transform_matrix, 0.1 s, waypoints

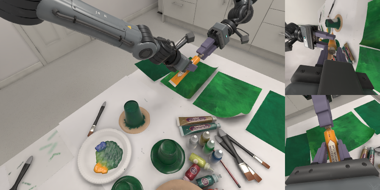R 466 -28 213, 18 73 -66, 97 -23 0, 34. L 477 33 241, -16 -86 -49, 20 45 -87, 28. Base. Camera 724 -496 659, -50 39 -77, 69 72 -9
right matrix: 0.155 0.972 0.176 0.466 0.646 -0.235 0.726 -0.028 0.747 0.001 -0.664 0.213; gripper: 0.034
left matrix: -0.967 0.196 -0.164 0.477 0.238 0.454 -0.859 0.033 -0.094 -0.869 -0.485 0.241; gripper: 0.028
base: 0.000 0.000 0.000

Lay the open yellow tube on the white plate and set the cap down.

right matrix: 0.161 0.971 0.176 0.466 0.643 -0.239 0.728 -0.028 0.749 -0.004 -0.663 0.213; gripper: 0.031
left matrix: -0.946 0.280 -0.163 0.477 0.275 0.430 -0.860 0.033 -0.171 -0.858 -0.484 0.242; gripper: 0.029
base: 0.000 -0.001 0.000
